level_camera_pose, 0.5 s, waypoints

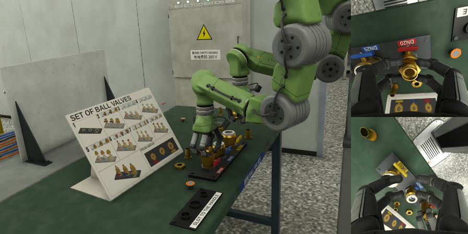R 222 404 1197, 0 100 0, 39 0 -92, 23, tips 19 -20 131, 18 19 131, -18 19 131, -18 -19 130. L 77 465 1058, 0 100 0, -63 0 -77, 23, tips 18 19 129, 18 -19 130, -18 -18 130, -18 19 130. Base. Camera 532, -2 29 96, 100 8 0
R555601549500600500539500408023t500500500i500500500m500500500r500500500 L519616515500600500437500423023t500500500i500500500m500500500r500500500 B500500500

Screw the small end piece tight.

R555601549501600500539500408023t500501500m500501500 L519616514500600500400500508008t500489494i500519489m500519489r500481489
